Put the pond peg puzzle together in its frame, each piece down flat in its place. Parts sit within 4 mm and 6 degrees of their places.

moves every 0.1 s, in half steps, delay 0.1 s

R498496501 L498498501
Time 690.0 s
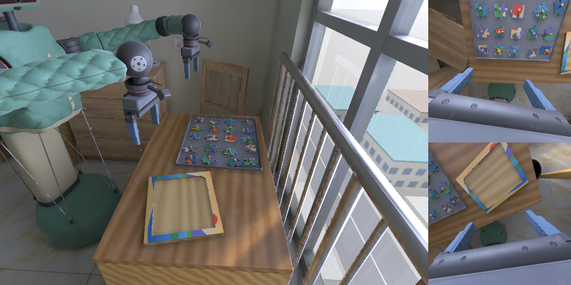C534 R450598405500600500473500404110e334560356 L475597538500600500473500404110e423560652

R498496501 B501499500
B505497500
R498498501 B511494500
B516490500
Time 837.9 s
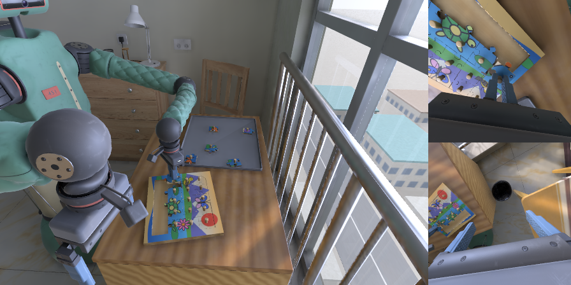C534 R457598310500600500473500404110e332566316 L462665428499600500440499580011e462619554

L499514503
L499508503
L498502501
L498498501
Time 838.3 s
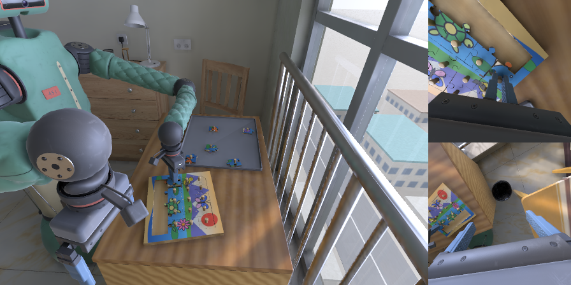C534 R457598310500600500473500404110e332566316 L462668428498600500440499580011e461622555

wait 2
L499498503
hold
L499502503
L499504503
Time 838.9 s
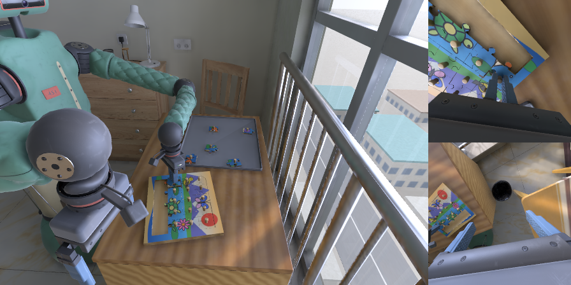C534 R457598310500600500473500404110e332566316 L462669428498600500440499580011e461622555

L496504501
hold
L499500503
hold
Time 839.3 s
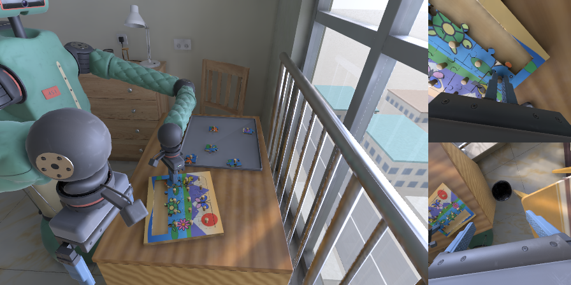C534 R457598310500600500473500404110e332566316 L462670428498600500440499580011e461622555

hold
hold
hold
hold
L501500502
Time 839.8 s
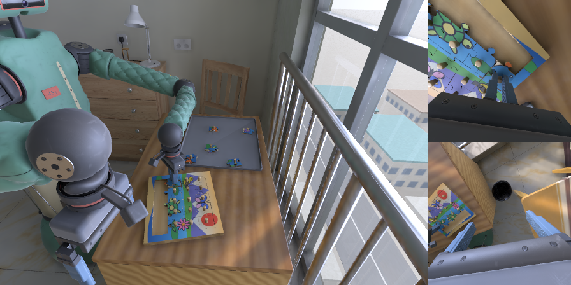C534 R457598310500600500473500404110e332566316 L462670428498600499440499580011e461622555

hold
L499500503
hold
hold
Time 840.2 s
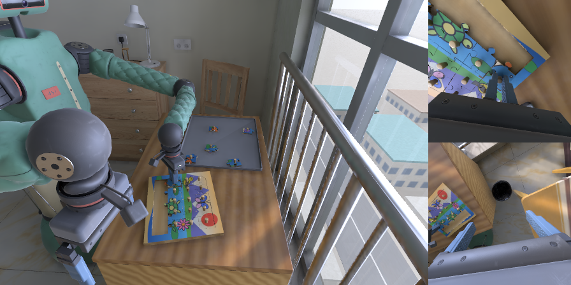C534 R457598310500600500473500404110e332566316 L462670428498600499440499580011e461622555

hold
hold
L496500501
L498500501
hold
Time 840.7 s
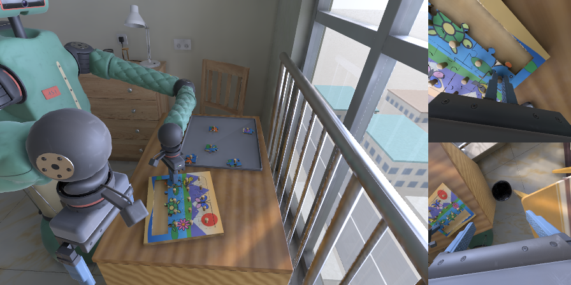C534 R457598310500600500473500404110e332566316 L462670428498600499440499580011e461622555

hold
L501500502
L500500504
hold
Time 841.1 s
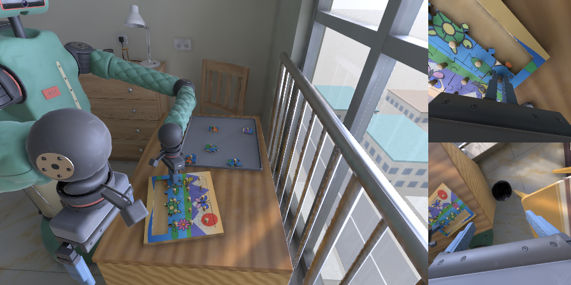C534 R457598310500600500473500404110e332566316 L462670428498600500440499580011e461622555

hold
L499500503
hold
hold
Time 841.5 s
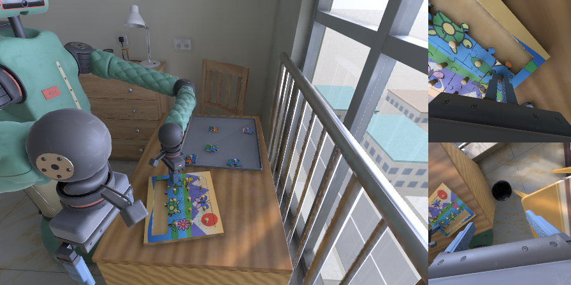C534 R457598310500600500473500404110e332566316 L462670428498600499440499580011e461622555

hold
L496500501
L496500501500498500500
L498500501
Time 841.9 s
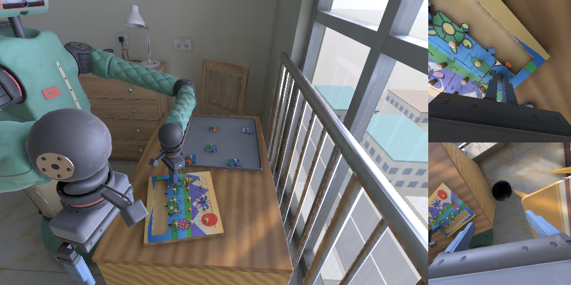C534 R457598310500600500473500404110e332566316 L462670428498600499440499580011e461622555

L500498500
L501498502
L501500504
L498500505
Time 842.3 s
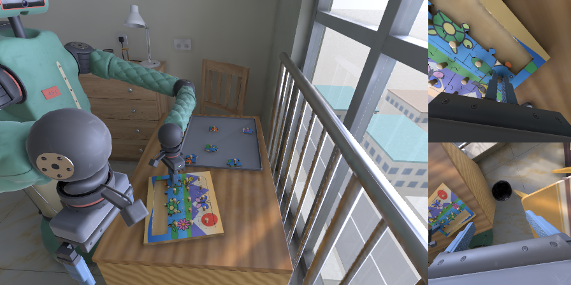C534 R457598310500600500473500404110e332566316 L462670428498600500439499579011e461622555

hold
hold
L499498503
hold
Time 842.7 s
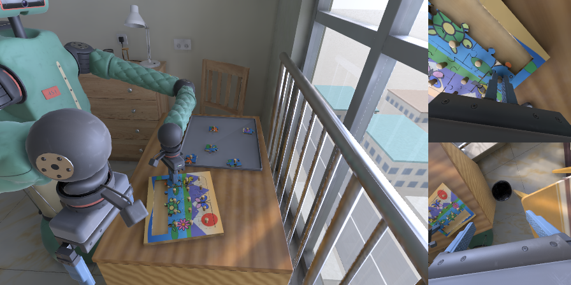C534 R457598310500600500473500404110e332566316 L462670428498600499439499579011e461622555

hold
hold
L498500501
hold
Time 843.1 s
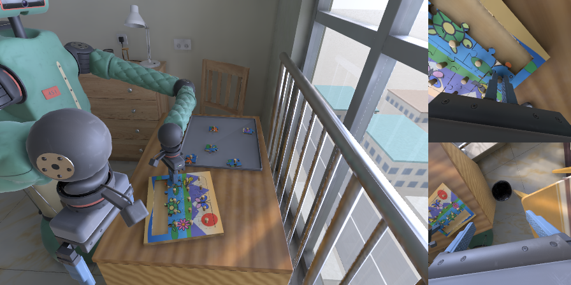C534 R457598310500600500473500404110e332566316 L462670428498600499439499579011e461622555

L499500503
L500500504
L501500504
L501500502
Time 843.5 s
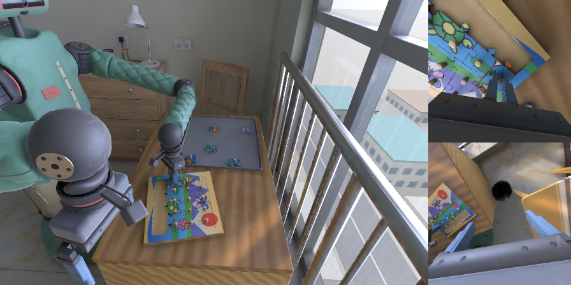C534 R457598310500600500473500404110e332566316 L462670428498600499439499579011e461622555

L500500500
L497500499
L496500501
L497498503
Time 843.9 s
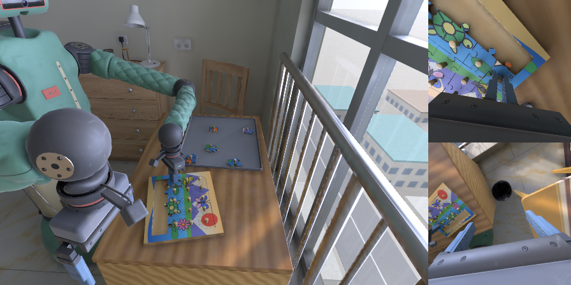C534 R457598311500600500473500404110e332566316 L462670428498600500439499579011e461622555

hold
L499500503
hold
L498502501
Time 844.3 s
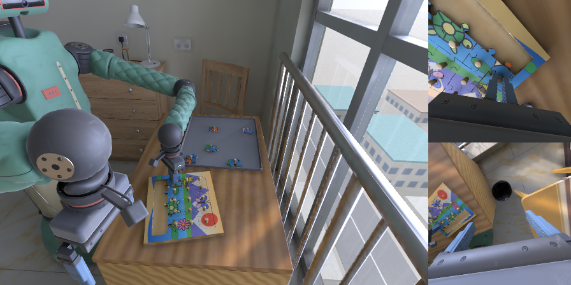C534 R457598310500600500473500404110e332566316 L462670428498600499439499579011e461622555

hold
L499500503
L499500507
L500500506
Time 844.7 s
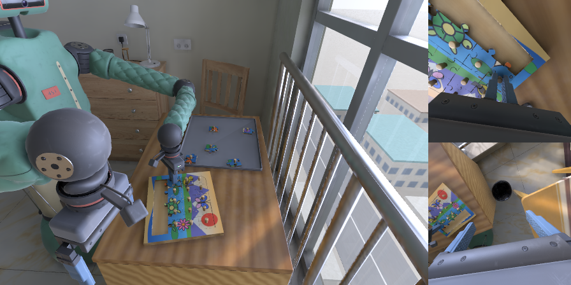C534 R457598310500600500473500404110e332566316 L462670428498600500439499579011e461622555

L502500506
L503500507
hold
L504500505
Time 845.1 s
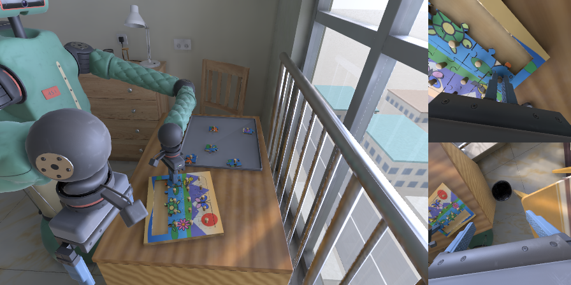C534 R457598310500600500473500404110e332566316 L462670428497600499439499579011e461623555

L501500502
L500500500
hold
L497500499
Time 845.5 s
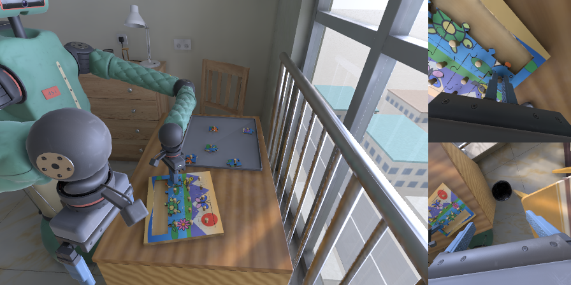C534 R457598311500600500473500404110e332566316 L463670429498600499439499579011e461622555

hold
hold
L499498503
L499498503500498500500
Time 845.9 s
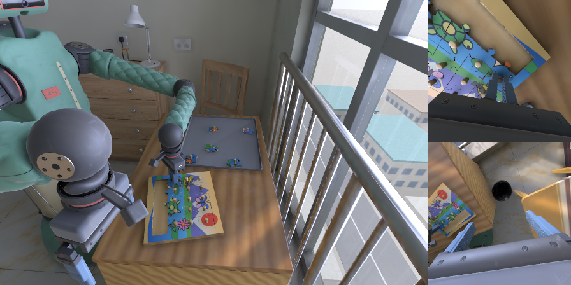C534 R457598310500600500473500404110e332566316 L462670428498600500439499579011e461622555

hold
L499500503
L499502503
hold
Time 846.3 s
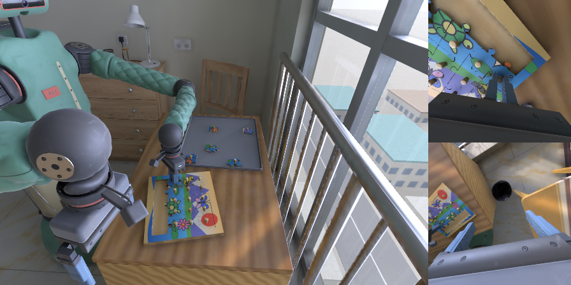C534 R457598310500600500473500404110e332566316 L462670428498600500438499579011e461622555

L498502501
L500500500
L501500497
L499500498
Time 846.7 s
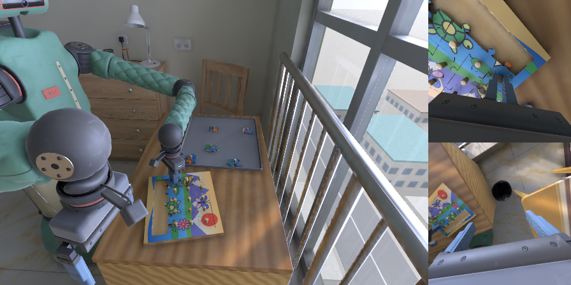C534 R457598310500600500473500404110e332566316 L462670428498600500438499579011e461622555

L499500498
L497500497
hold
L494498500
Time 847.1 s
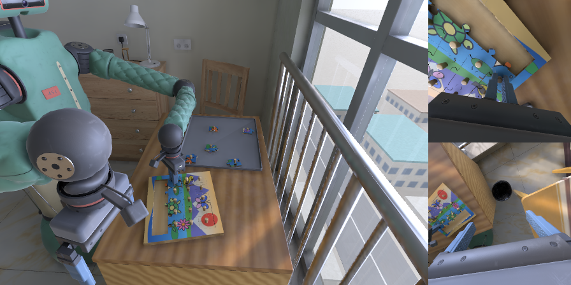C534 R457598311500600500473500404110e332566316 L462670428498600500438499579011e461622554

L492498501
L494498502
L501498502
L501500502
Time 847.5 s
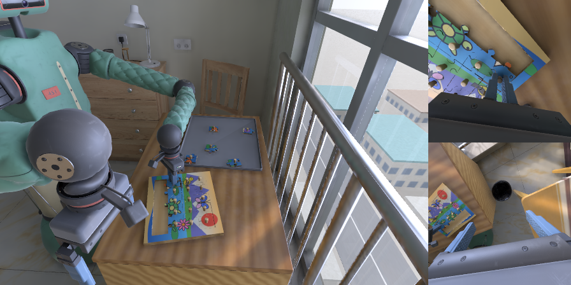C534 R457598310500600500473500404110e332566316 L462670427498600500438499579011e461623554

hold
L499502503
hold
L499502503500498500500
hold
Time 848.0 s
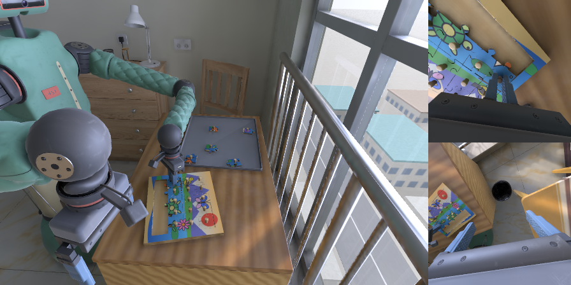C534 R457598310500600500473500404110e332566316 L462670427498600500438499579011e461623554

L499500503
hold
L498500505
L497500508
hold
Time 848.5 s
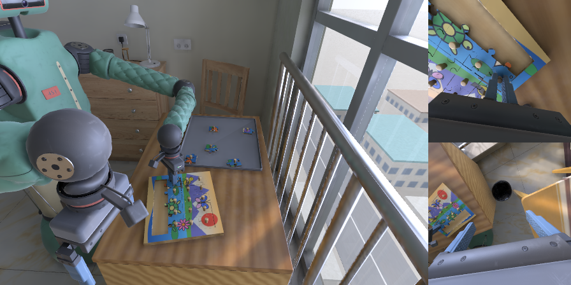C534 R457598310500600500473500404110e332566316 L462670428498600500438499578011e461623554

L497498508
L497500508
L500500506
hold
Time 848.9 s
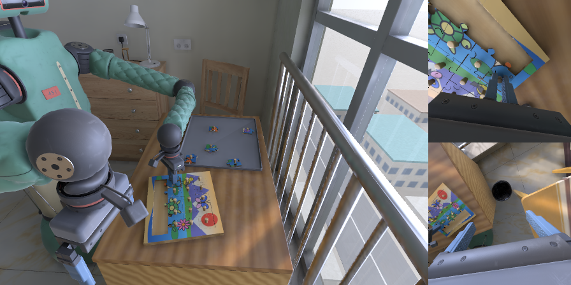C534 R457598310500600500473500404110e332566316 L462670428498600499438499578011e461623555

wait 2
L500500504
L499502503
hold
L499502503500502500500
hold
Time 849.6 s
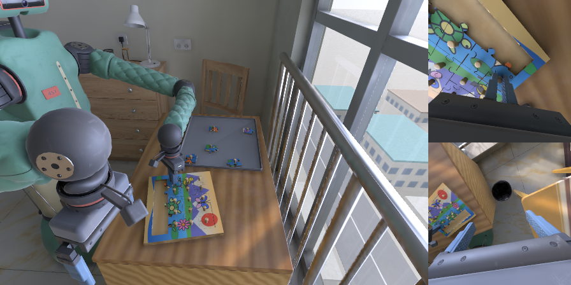C534 R457598311500600500473500404110e332566316 L462670428497600499438499578011e461623555

hold
L499500503
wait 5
L501500504
L504500505
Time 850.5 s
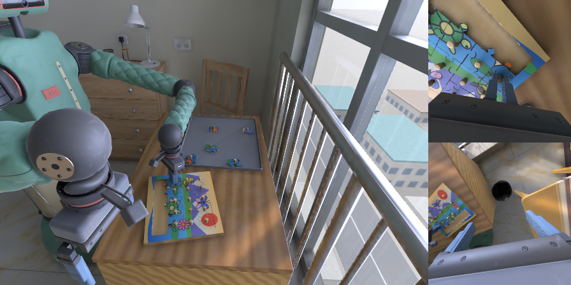C534 R457598310500600500473500404110e332566316 L462670428497600500438499579011e461623555

L503500503
L498498501
hold
L496498501
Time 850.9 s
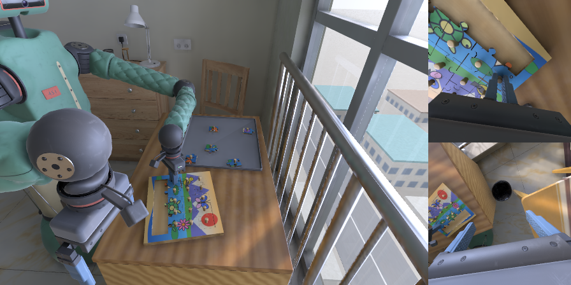C534 R457598310500600500473500404110e332566316 L462671428497600500438499579011e461623555

L499500503
hold
L499502503
L498502501
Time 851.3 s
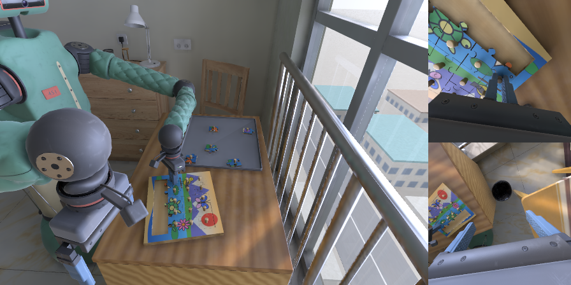C534 R457598310500600500473500404110e332566316 L462671428497600499438499579011e460623555

L498502501
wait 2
L499500503
hold
L499500503501498502500
hold
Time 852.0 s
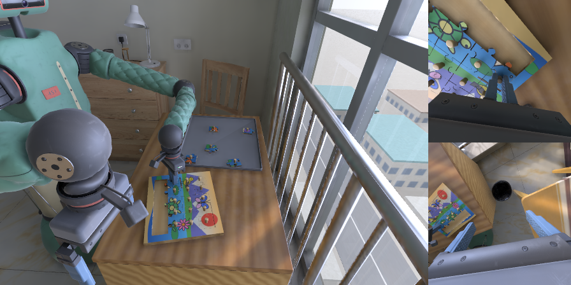C534 R457598310500600500473500404110e332566316 L462671428497600500438499579011e460623555

L499500503500500500500
L499496503
hold
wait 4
L501496502500502500515
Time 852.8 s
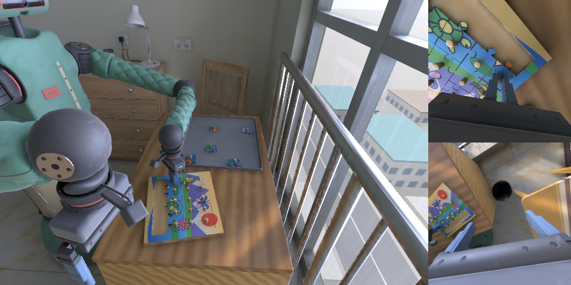C534 R457598310500600500473500404110e332566316 L462671428497600500438498578011e460623555

hold
hold
hold
L499494503
L499478503
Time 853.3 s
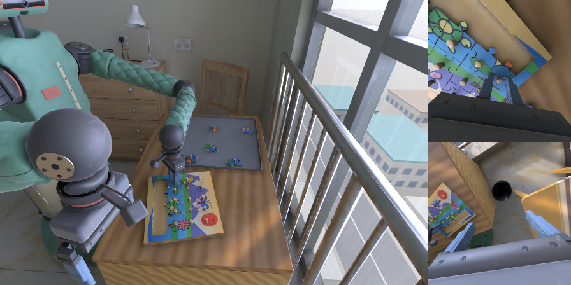C534 R457598310500600500473500404110e332566316 L462671428497600500439498579026e461623555

L500462506
L517454526500502500500
L537458548500504500500
L561470577500506500500
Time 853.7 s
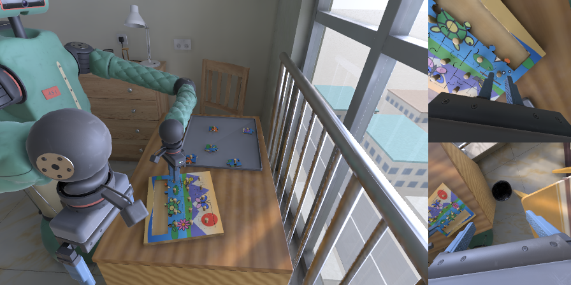C534 R457598310500600500473500404110e332566316 L464665430497600500439498579026e461620557

L575486595499506498500
L584496606499506498500
L585498608500508500500
L587498607500508500500
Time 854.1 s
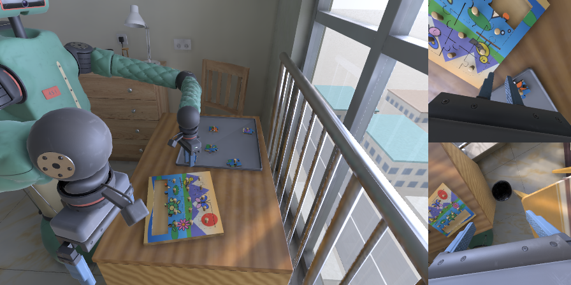C534 R457598311500600500473500404110e332566316 L479662449498600500443499582026e462616574

L587496607499508498500
L584496606499508498500
L584496606499506498500
L584498606501506497500
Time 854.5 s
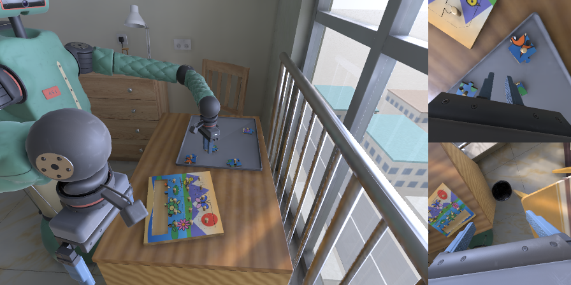C534 R457598310500600500473500404110e332566316 L498661472498600499448499585026e460614593

L584498606502508499500
L586498606500508500500
L585498604499506498500
L584500606499506498500
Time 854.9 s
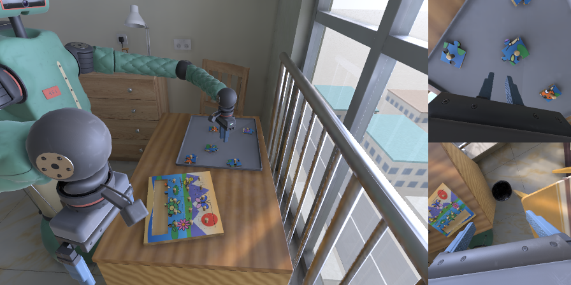C534 R457598310500600500473500404110e332566316 L517661495498600500453499588026e456611606

L584500606501508497500
L583506604501508497500
L582510603499506498500e497492510
L570514588499506498500
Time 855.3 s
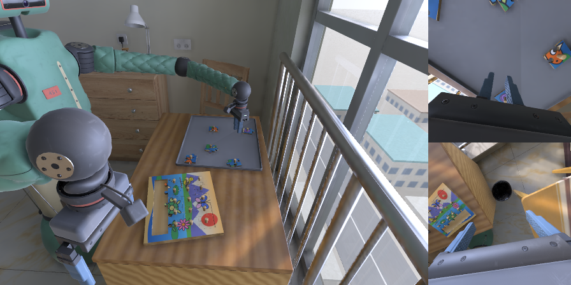C534 R457598310500600500473500404110e332566316 L536662517499600500458500591026e454609614

L558512574
L537510548501502497500
L516504524
L504500511
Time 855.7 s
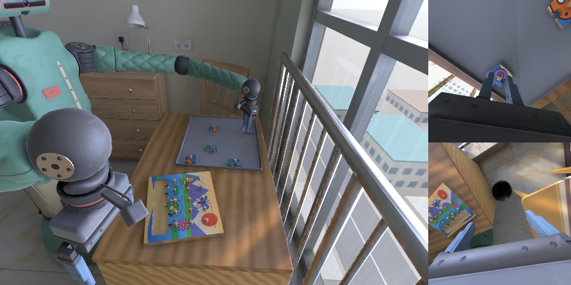C534 R457598310500600500473500404110e332566316 L548666533500600500460500592026e453608617

hold
hold
L498498501
hold
hold
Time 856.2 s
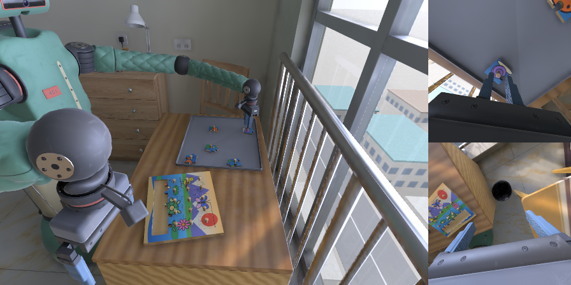C534 R457598310500600500473500404110e332566316 L549666534500600500460500592026e452608617

L498498501
L497498499
hold
hold
hold
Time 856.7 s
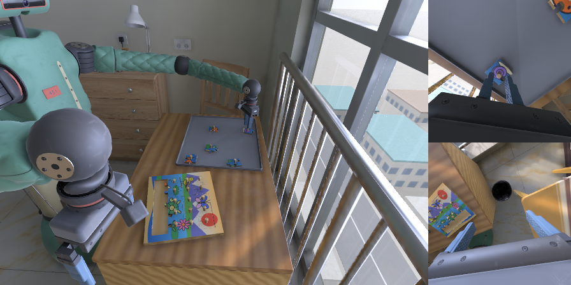C534 R457598310500600500473500404110e332566316 L549666534500600500460500592026e453608617

L499504503
L500514500
L502522499
L501522502
L499518503
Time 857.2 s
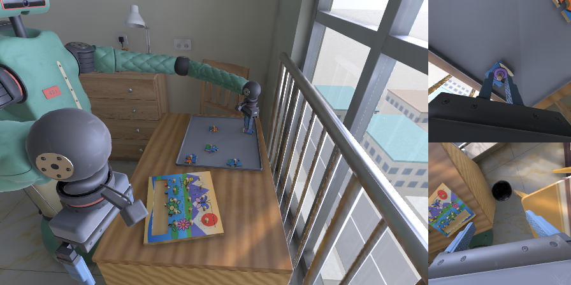C534 R457598310500600500473500404110e332566316 L549669533500600500460500592026e453609616

L498512501
L498504501500502500475
hold
hold
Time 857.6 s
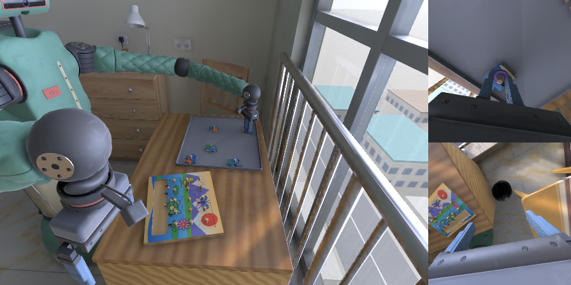C534 R457598310500600500473500404110e332566316 L549673533500600500461500592020e453611616

hold
hold
hold
L497476497
L490456485500498500500
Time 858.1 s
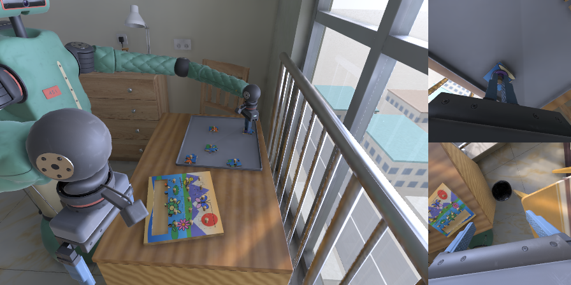C534 R457598310500600500473500404110e332566316 L549672533500600500461500592010e453611616

L471446456500496500500
L452452424500496500500
L439464397500494500500
L434480384498494501500
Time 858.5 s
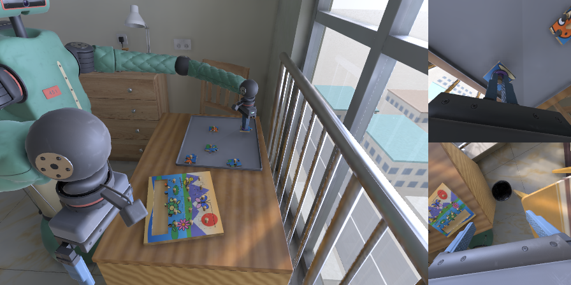C534 R457598310500600500473500404110e332566316 L543662521501600500459500591010e454608614

L431494383498494501500
L431498388498492501500
L429498382500492500500
L429496384500494500500
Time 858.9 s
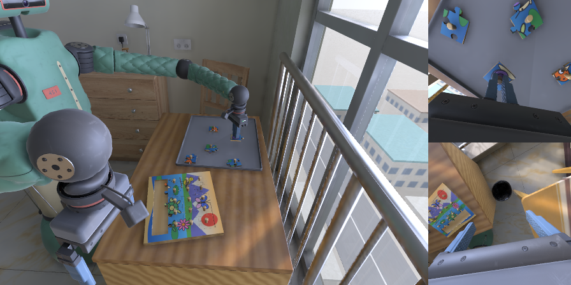C534 R457598310500600500473500404110e332566316 L528661496500600500454500589010e457610604

L429496384498494501500
L429496384499492503500
L431496381501494502500
L432498385500494500500
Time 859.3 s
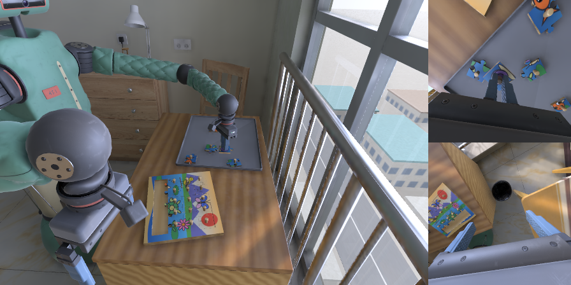C534 R457598310500600500473500404110e332566316 L513661470500600500449500586010e461612588

L433498387497492499500
L431496388497492499500e507506396
L429496384500494500500
L431496383500494500500
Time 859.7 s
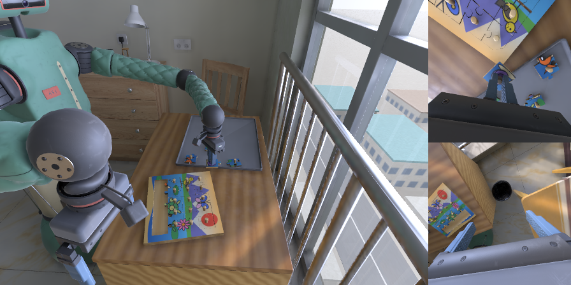C534 R457598310500600500473500404110e332566316 L499661445500600500445500583010e463613569

L429496382500494500500
L433496387500494500500
L429496384498492501500
L429496384497492499500
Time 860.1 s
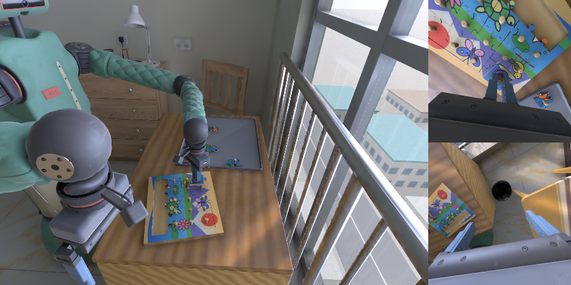C534 R457598310500600500473500404110e332566316 L484661419500600501441499581010e462614547

L432498385499494498500
L432498385500494500500
L434502389498494501500
L436506394497494499500
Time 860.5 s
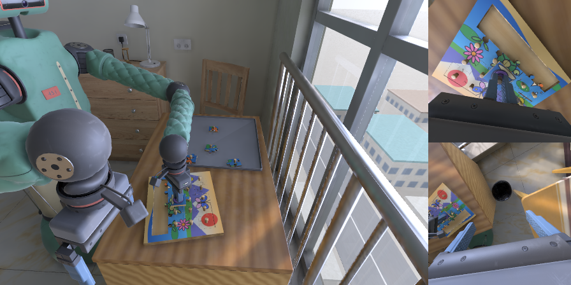C534 R457598310500600500473500404110e332566316 L469661394499600500437499577010e457614523

L446508414499494498500
L459506435
L476502462498498501500
L490500485498498501500
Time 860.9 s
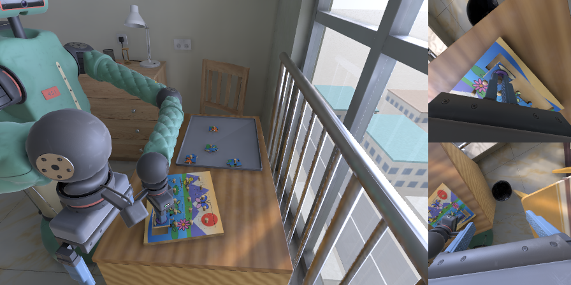C534 R457598310500600500473500404110e332566316 L459664376500600500434500575010e449614504

hold
hold
hold
L496496501
